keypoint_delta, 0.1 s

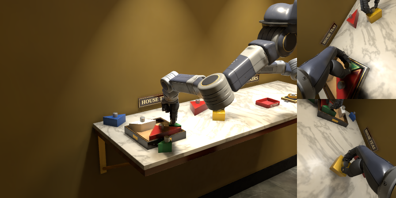R 357 552 1515, 0 100 0, -100 0 4, 19, tips 15 28 125, 24 61 126, 6 63 126, -10 40 66, -21 39 60. L 107 534 1316, 0 100 0, -4 0 -100, 15, tips 15 -30 124, 24 -59 125, 6 -61 125, -10 -43 56, -22 -42 51. Base. Camera 615, 0 31 95, 100 1 0

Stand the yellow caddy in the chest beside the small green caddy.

R500501500484499501517499499t501513496i498496498m500494498r500500498l500500498 L501506500501501515500500486t502482494i498510496m500510496r500500500l501501501 B500500500
